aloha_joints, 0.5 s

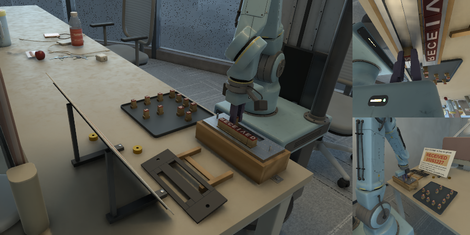R joints -15 15 14 129 -16 42 113, 381 164 830, -1 0 -100, 100 -1 -1, 13. Torso joints 370. Camera 930 608 1211, -54 -69 -49, -80 59 5
[-0.256, 0.269, 0.245, 2.259, -0.287, 0.730, 1.966, 0.18, 0.370]

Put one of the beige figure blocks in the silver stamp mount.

[-0.256, 0.269, 0.245, 2.259, -0.287, 0.729, 1.966, 0.32, 0.370]
